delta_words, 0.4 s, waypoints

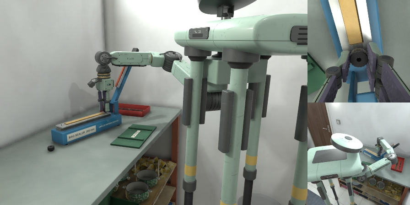R -242 332 1235, 1 100 0, -67 0 74, 24. Base. Camera 436, 0 24 97, 100 -1 0

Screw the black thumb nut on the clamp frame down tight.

R right 0 tipaway 1 cw 55 close 9 B500500500
